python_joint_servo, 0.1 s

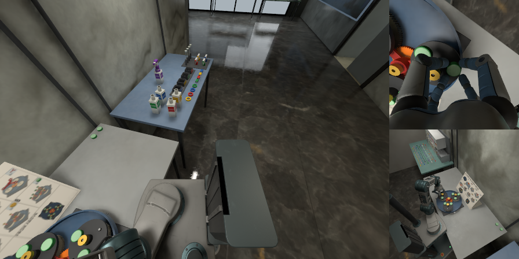R joints -68 34 7 124 0 49 -25, 375 325 125, 0 0 -100, 51 86 0, 40, tips 0 -30 157, 29 0 157, 0 29 157, -31 0 157. Torso joints 579. Base. Head -90 52. Camera -60 88 745, 0 -62 -79, -100 0 0
arm.servo_j([-1.188, 0.595, 0.115, 2.170, 0.001, 0.859, -0.442])
arm.gripper.move(0.040)
arm.move_thumb(0.000, -0.030, 0.157)
arm.move_index(0.029, 0.000, 0.157)
arm.move_middle(0.000, 0.029, 0.157)
arm.move_ring(-0.031, 0.000, 0.157)
torso.move(0.579)
base.move(0.000, 0.000, 0.000)
head.move(-1.569, 0.906)

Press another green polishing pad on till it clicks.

arm.servo_j([-1.184, 0.592, 0.093, 2.157, 0.001, 0.894, -0.443])
arm.gripper.move(0.027)
arm.move_thumb(0.000, -0.025, 0.156)
arm.move_index(0.022, 0.000, 0.156)
arm.move_middle(0.000, 0.022, 0.156)
arm.move_ring(-0.024, 0.000, 0.155)
head.move(-1.567, 0.906)
